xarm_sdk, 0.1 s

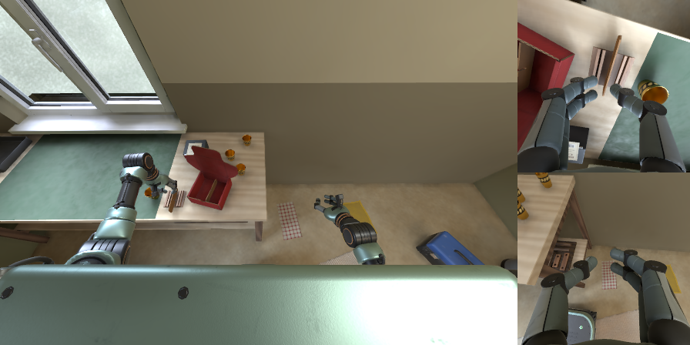R 430 -276 150, 76 11 -64, 15 -99 0, 18, tips 0 -18 146, 12 17 146, -12 17 146. L 493 428 113, 3 -1 -100, -20 98 -1, 17, tips 0 18 145, 12 -17 147, -12 -17 147. Base. Head 0 57. Camera 133 5 847, 53 0 -85, 0 -100 0
right.set_servo_cartesian([430.1, -275.7, 150.1, 179.7, -50.0, 8.8])
right.set_gripper_position(121)
right.move_thumb(0.0, -18.0, 145.5)
right.move_index(11.5, 17.0, 146.4)
right.move_middle(-11.5, 17.0, 146.4)
left.set_servo_cartesian([493.4, 427.6, 112.7, -179.4, 1.5, -168.3])
left.set_gripper_position(117)
left.move_thumb(0.0, 17.7, 145.2)
left.move_index(11.5, -16.8, 146.7)
left.move_middle(-11.5, -16.7, 146.7)
base.move(0.0, 0.0, 0.0)
head.move(0.0, 57.4)

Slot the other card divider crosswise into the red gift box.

right.set_servo_cartesian([430.0, -275.9, 150.0, 179.7, -50.0, 8.8])
right.set_gripper_position(125)
right.move_thumb(0.0, -18.5, 144.9)
right.move_index(11.5, 17.4, 146.5)
right.move_middle(-11.5, 17.4, 146.5)
left.set_servo_cartesian([491.9, 437.6, 100.3, -180.5, 0.0, -178.4])
left.set_gripper_position(116)
left.move_thumb(0.0, 17.9, 145.2)
left.move_index(11.5, -16.6, 146.7)
left.move_middle(-11.5, -16.6, 146.6)
